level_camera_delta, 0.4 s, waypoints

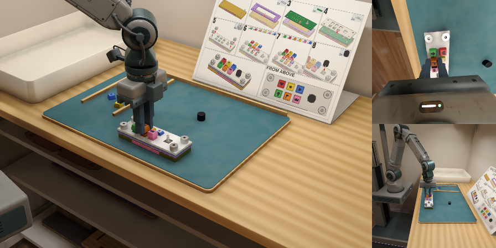R -95 588 971, -1 100 -1, 61 1 80, 17. Camera 1428, 0 52 86, 100 0 0

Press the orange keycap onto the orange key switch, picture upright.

R500511500500501500492
